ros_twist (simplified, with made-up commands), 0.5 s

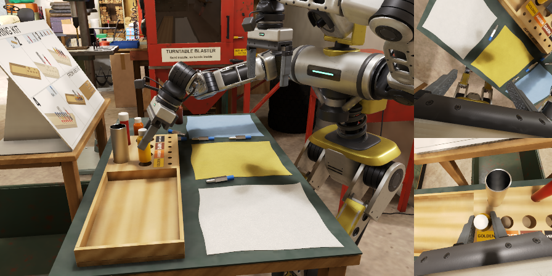R 626 -162 105, 55 -18 -82, -30 -95 1, 33. L 342 7 275, 0 0 -100, 0 -100 0, 110. Base. Camera 937 634 453, -51 -78 -37, -83 55 -1

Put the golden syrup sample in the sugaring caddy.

right_twist: {linear: {x: 0.001, y: 0.000, z: -0.022}, angular: {x: 0.00, y: 0.00, z: 0.00}}
right_gripper: {position: 0.001}
left_twist: {linear: {x: 0.000, y: 0.000, z: 0.000}, angular: {x: 0.00, y: 0.00, z: 0.00}}
left_gripper: {position: 0.110}
cmd_vel: {linear: {x: 0.000, y: 0.000}, angular: {z: 0.000}}
